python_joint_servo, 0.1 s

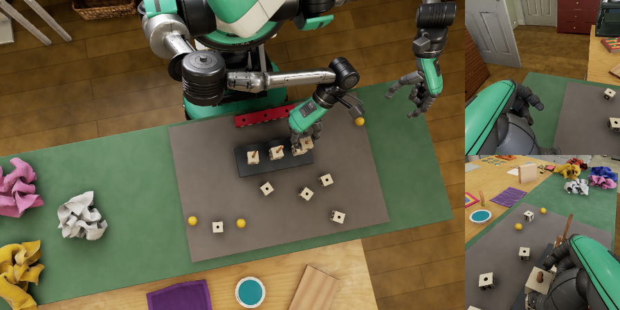R joints 136 -12 -100 82 -91 113 -3, 487 110 976, 50 9 -86, 15 -99 -1, 17, tips 15 23 125, 15 65 125, 7 45 62, -10 43 56, -22 41 51. L joints 148 104 -93 131 -95 84 -108, 443 362 1047, 30 -42 -86, -82 -58 0, 39, tips 15 -10 124, 15 -83 126, 6 -44 74, -10 -41 66, -21 -40 59. Torso joints 139. Base. Camera 602 -119 1865, -13 3 -99, 19 98 0
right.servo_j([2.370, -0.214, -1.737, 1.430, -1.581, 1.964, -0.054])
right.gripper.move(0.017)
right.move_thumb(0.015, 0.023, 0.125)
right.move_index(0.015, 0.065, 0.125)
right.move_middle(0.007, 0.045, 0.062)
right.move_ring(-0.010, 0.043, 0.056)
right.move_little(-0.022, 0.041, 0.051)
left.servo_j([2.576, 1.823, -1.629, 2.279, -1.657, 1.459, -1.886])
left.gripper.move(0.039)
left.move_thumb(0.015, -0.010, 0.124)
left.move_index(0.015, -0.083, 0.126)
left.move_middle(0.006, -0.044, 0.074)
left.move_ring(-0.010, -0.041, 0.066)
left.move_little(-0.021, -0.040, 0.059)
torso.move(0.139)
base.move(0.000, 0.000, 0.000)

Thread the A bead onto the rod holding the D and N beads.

right.servo_j([2.302, -0.210, -1.731, 1.449, -1.638, 1.979, -0.026])
right.gripper.move(0.002)
right.move_thumb(0.017, 0.036, 0.122)
right.move_index(0.016, 0.055, 0.122)
right.move_ring(-0.010, 0.042, 0.056)
left.servo_j([2.580, 1.819, -1.625, 2.277, -1.654, 1.463, -1.885])
left.move_ring(-0.010, -0.040, 0.065)
torso.move(0.138)
